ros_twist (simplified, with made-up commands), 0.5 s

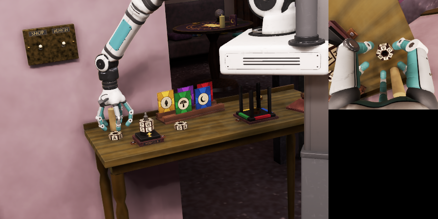R 707 -91 58, -1 0 -100, 70 -72 -1, 80, tips 0 -48 146, 45 -15 146, 28 39 147, -28 39 147, -45 -15 146. Base. Camera -208 1381 632, 41 -86 -29, -91 -40 -9

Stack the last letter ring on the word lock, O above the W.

twist: {linear: {x: 0.005, y: 0.000, z: -0.019}, angular: {x: 0.00, y: 0.00, z: 0.00}}
gripper: {position: 0.080}
thumb: {thumb_x: 0.000, thumb_y: 0.000, thumb_z: 0.000}
index: {index_x: 0.000, index_y: 0.000, index_z: 0.000}
middle: {middle_x: 0.000, middle_y: 0.000, middle_z: 0.000}
ring: {ring_x: 0.000, ring_y: 0.000, ring_z: 0.000}
little: {little_x: 0.000, little_y: 0.000, little_z: 0.000}
cmd_vel: {linear: {x: 0.000, y: 0.000}, angular: {z: 0.000}}
